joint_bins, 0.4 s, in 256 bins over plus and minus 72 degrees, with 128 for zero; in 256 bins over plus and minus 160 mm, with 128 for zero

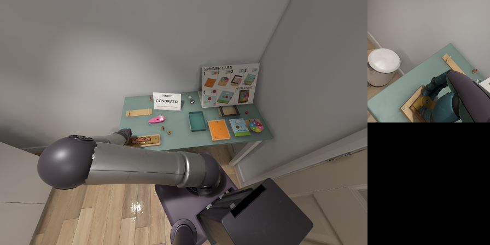R joints -64 55 -36 108 77 -1 -21, 503 232 41, -1 1 -100, 99 -15 -1, 17, tips 16 30 124, 24 63 125, 6 62 124, -10 43 56, -22 42 51. Torso joints 717. Base. Head -32 56. Camera 2 117 790, 47 -30 -83, -53 -85 0

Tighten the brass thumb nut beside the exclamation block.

102 157 91 122 115 165 184 6 128 128 128 128 128 128 128 128 128 128 128 128 128 128 128 128 128 128 128 128 128
